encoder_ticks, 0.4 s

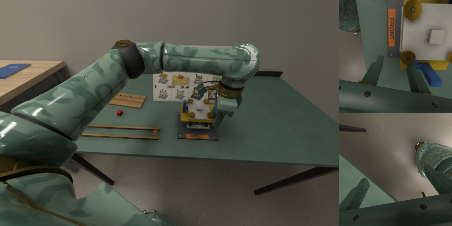R joints 111 78 -74 125 158 -138 15, 388 -351 197, 0 0 -100, -100 5 0, 110. L joints 110 13 -92 86 132 -109 32, 522 18 119, 0 0 -100, 97 24 0, 47. Torso joints 231. Base. Head 29 46. Camera 186 38 446, 61 33 -72, 48 -88 0
3307,2935,1205,3476,3841,481,2221,110,3297,2201,999,3032,3546,807,2410,47,231,0,0,2048,2373,2569

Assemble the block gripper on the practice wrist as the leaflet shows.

3308,2934,1205,3477,3842,481,2224,110,3307,2235,992,3118,3551,822,2454,46,231,0,0,2048,2372,2570
